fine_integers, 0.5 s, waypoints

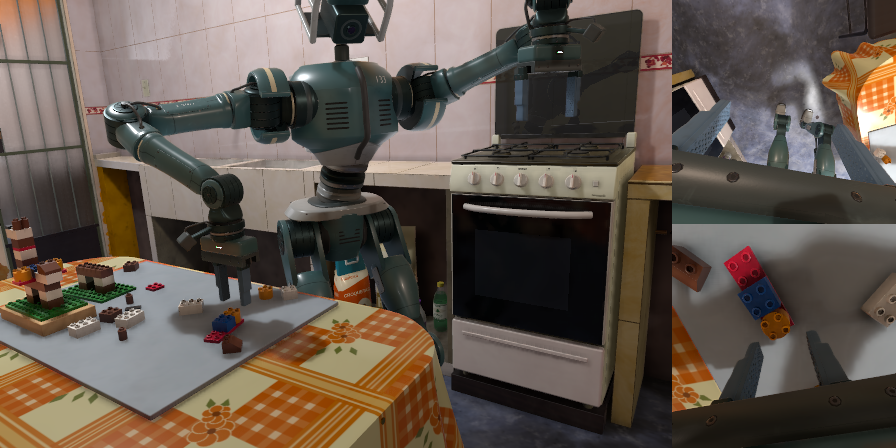R 335 -386 60, 0 0 -100, -83 -55 0, 48. L 515 213 374, 0 0 -100, 0 -100 0, 110. Base. Camera 1267 -522 411, -91 35 -23, 37 93 -6
33490,-38556,6030,-27659,14846,12,4791,51494,21281,37363,31408,-7,-9,11000,0,0,0

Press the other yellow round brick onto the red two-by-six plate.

24786,-30970,6208,-25831,17826,-8,4912,51491,21287,37348,31407,-4,-7,11000,0,0,0
